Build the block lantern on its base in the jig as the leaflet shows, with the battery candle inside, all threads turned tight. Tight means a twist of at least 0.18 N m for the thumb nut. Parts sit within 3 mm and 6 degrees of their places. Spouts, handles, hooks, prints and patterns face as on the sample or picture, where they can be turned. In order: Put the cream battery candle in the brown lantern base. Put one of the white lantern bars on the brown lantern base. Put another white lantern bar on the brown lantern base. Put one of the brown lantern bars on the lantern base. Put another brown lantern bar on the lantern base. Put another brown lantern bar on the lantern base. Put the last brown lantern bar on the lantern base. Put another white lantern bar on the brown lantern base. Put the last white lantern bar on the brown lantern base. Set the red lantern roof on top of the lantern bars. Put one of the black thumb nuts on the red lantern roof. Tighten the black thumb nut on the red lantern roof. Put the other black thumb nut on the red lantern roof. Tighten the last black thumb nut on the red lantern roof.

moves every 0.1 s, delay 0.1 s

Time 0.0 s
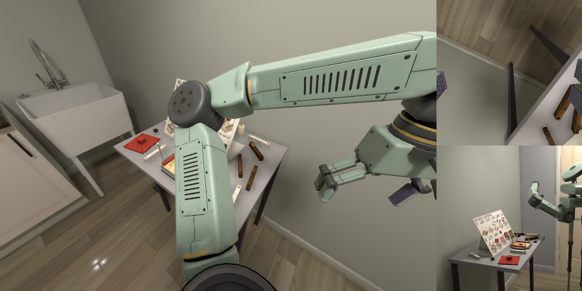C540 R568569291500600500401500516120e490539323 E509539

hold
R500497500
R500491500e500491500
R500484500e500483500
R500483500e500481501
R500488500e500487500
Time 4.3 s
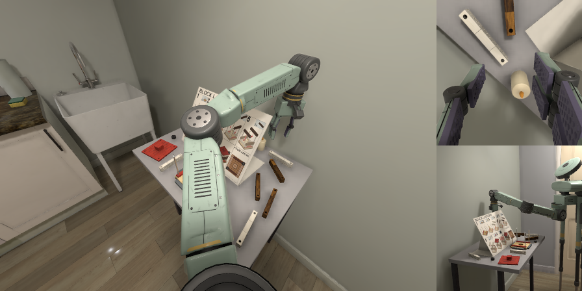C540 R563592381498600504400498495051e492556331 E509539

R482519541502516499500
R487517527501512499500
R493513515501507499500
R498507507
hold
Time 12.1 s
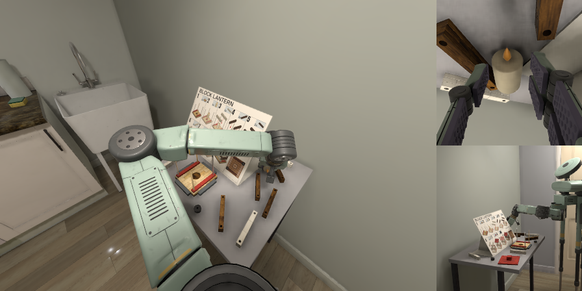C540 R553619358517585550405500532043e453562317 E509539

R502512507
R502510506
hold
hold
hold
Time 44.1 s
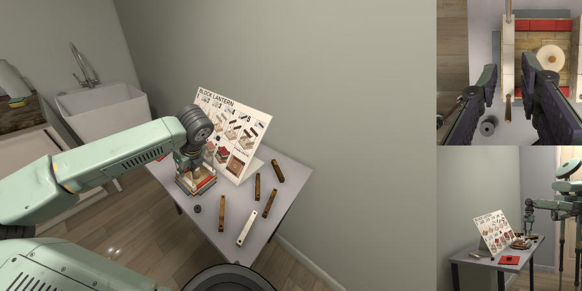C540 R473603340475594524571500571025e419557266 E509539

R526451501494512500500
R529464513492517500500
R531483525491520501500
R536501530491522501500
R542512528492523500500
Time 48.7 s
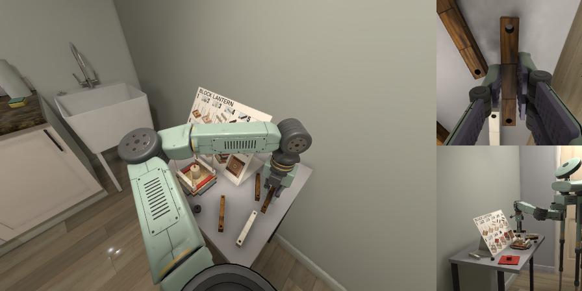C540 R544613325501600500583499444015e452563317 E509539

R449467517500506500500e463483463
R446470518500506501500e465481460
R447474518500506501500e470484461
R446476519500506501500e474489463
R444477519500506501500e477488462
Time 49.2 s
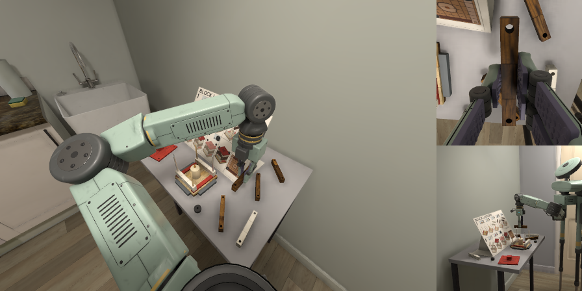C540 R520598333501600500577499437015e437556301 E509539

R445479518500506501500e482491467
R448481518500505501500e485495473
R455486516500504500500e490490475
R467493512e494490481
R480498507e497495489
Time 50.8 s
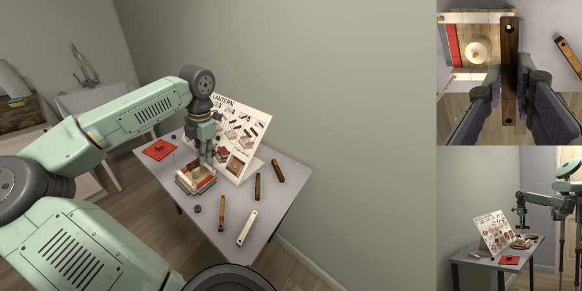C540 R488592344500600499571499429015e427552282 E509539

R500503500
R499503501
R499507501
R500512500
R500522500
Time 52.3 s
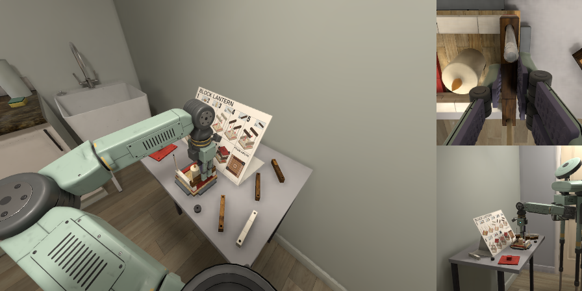C540 R487613345500600499571500429015e423562282 E509539

hold
hold
hold
R500497500
R500491500
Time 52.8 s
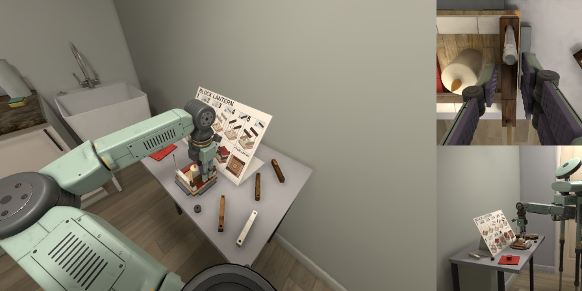C540 R487613344499600499571500429025e424562282 E509539

R503484499
R507479495
R516481489500507500500
R529487479499518500500
R540495474499529499500
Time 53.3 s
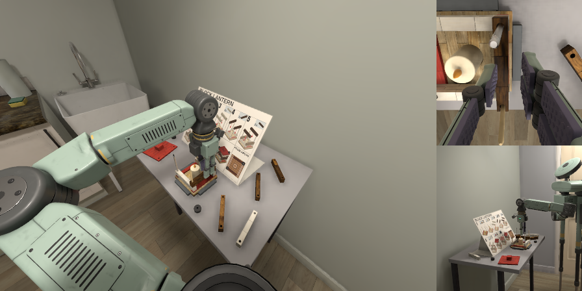C540 R491606342499600500569500427025e425558283 E509539

R545500475500538499500
R547502481500543499500
R548502490499544500500
R550503500499544499500e530499541
R548503509499543499500e534493538
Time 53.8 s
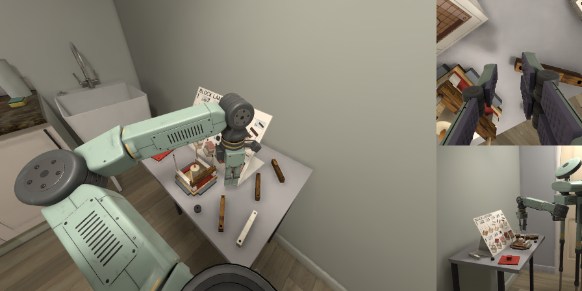C540 R513605332499600500509500400025e433560296 E509539

R548502515500545499500e538498539
R547502520500544499500e540506539
R546502523500544499500
R544502524501543499500
R543503525501544499500e540498524
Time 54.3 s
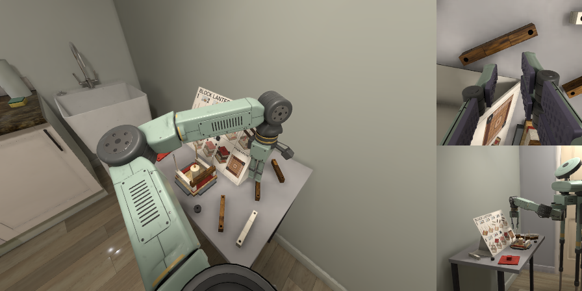C540 R538606340499600499436498423025e453560316 E509539

R543505526501544499500e542495521
R542507526501540499500e539502519
R541512525501534499500
R534516522501524499500
R520516513501511499500
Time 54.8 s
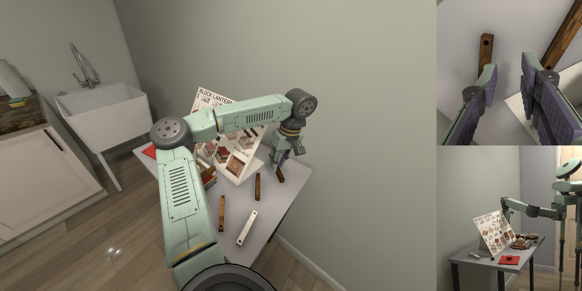C540 R560609353499600499401499485025e475562328 E509539

R509513507
R502507503
R500502501
R499500500500500500500
hold
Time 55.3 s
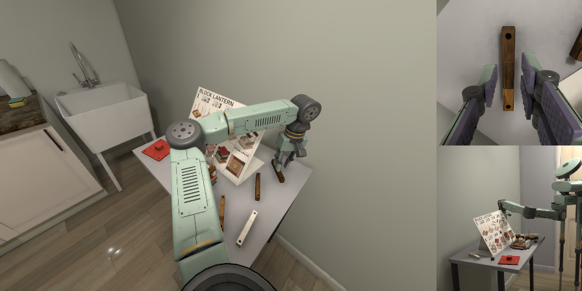C540 R566614356500600500400500495025e480565331 E509539

hold
R500505500
R501511500
R501518500
R501522499
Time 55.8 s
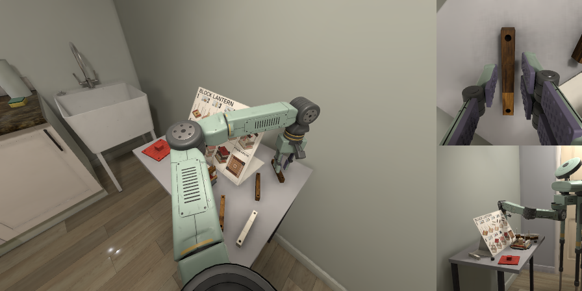C540 R566617356500600500400500495025e480566331 E509539

R500520499
R500515500
R500507501
R500503500
hold
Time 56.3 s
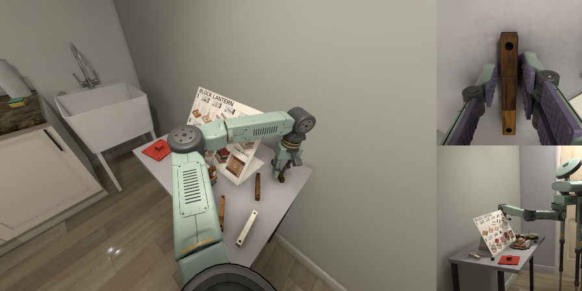C540 R566625356500600500400500496025e479570331 E509539

hold
R500500500500500500485
hold
hold
hold
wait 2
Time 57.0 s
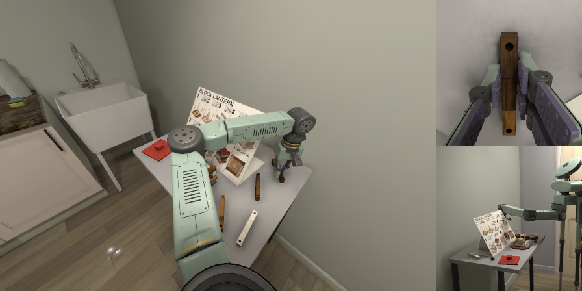C540 R566625356500600500400500496015e479570331 E509539

R500500500500500500494
hold
R500496500
R500490500
R500477500
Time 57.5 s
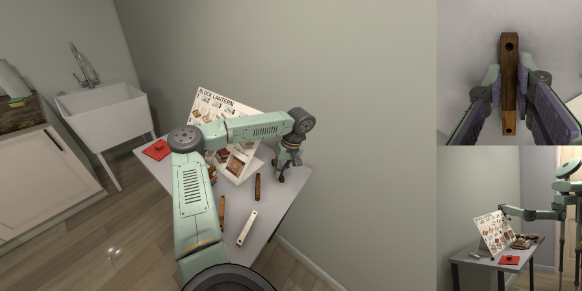C540 R566625356500600500400500496015e479570331 E509539

R500464500
R500458499
R498461498
R492468490500498500500
R481474477500493500500
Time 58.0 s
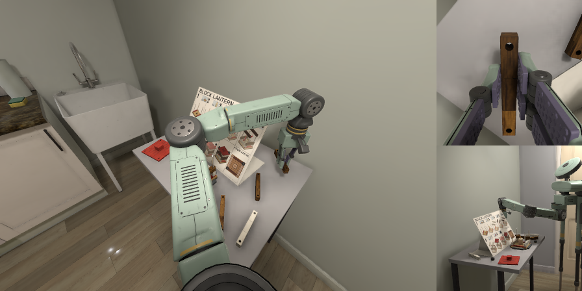C540 R566608356500600500400500496015e480562330 E509539

R471479464500483500500
R464481456499472500500
R459483453499463500500
R454484455498459501500
R447485464498457501500
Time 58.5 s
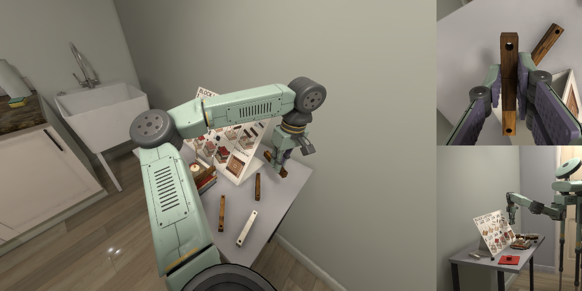C540 R551597338501600501408501461015e463553321 E509539

R441485479498456500500
R438486496499456500500
R438487511499457500500
R441488523499457501500
R442488531499456501500
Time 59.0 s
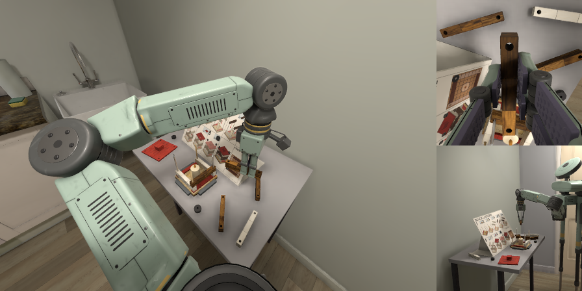C540 R522589330501600500460500408015e439547298 E509539

R444490537500456501500
R446492539501457501500
R447493541501458501500
R447494542501457501500e499496494
R450498540501464501500e498507503
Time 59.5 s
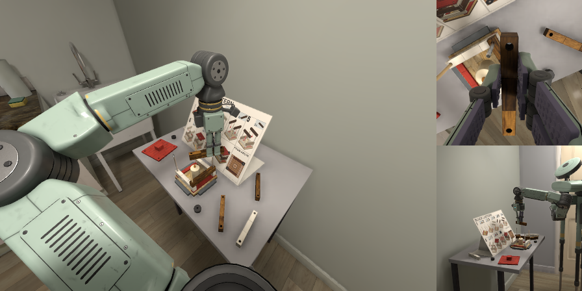C540 R490584350501600499543499410015e432542284 E509539

R453504537501474501500
R463509529500484501500
R478512519
R491511509501498500500
R497507504501500500500
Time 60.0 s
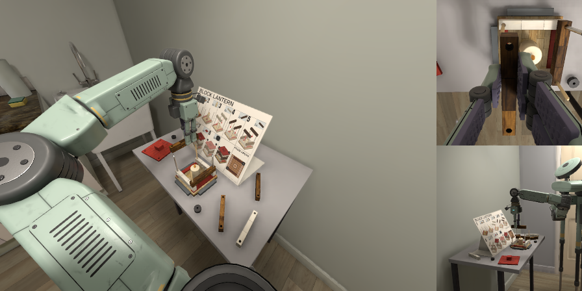C540 R473586364500600499571499429015e432545286 E509539

hold
hold
R500503500
R500508500
R500514500
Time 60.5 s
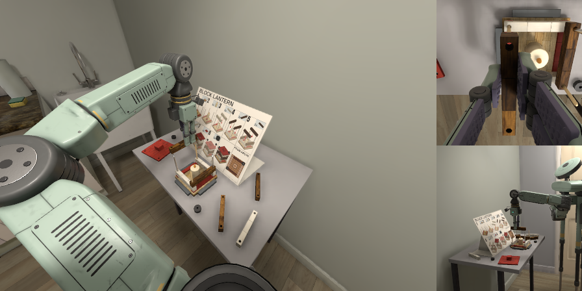C540 R472588365500600500571500429015e431547286 E509539

R501517500
R501513500
R501507499
R499502500
R498503501
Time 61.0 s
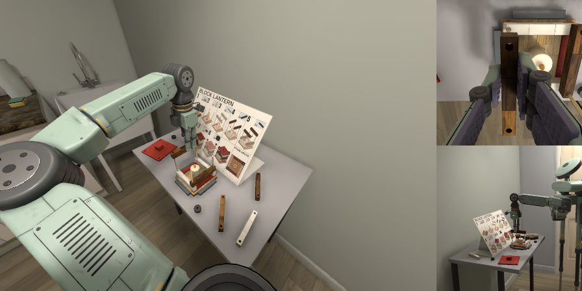C540 R472594365500600500571500429015e430549286 E509539

R499507501
R501513500
R501523500
R500531500
R500533500
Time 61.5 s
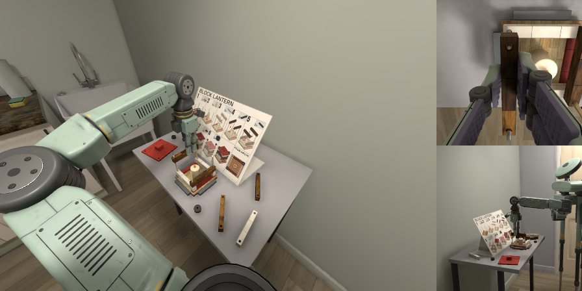C540 R472602365500600500571500429015e429552287 E509539

R500529500
R500521500
R500513499
R500506500
hold
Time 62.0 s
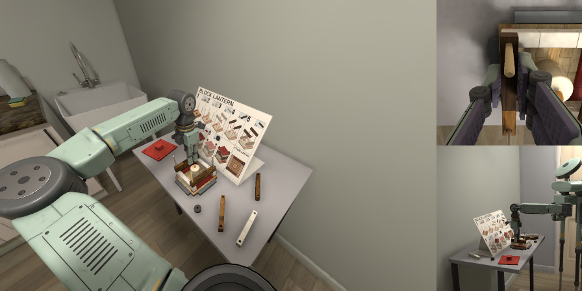C540 R472613365500600500571500429015e427558287 E509539

hold
R500501500500500500510
hold
hold
hold
R500496500
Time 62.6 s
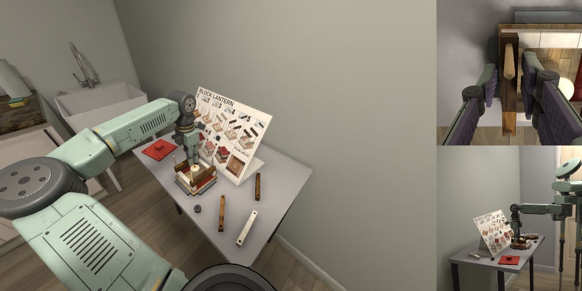C540 R472613365500600500571500429025e427558287 E509539

R500489500
R500477500
R501462500
R507454498500504500500
R516454494500511500500
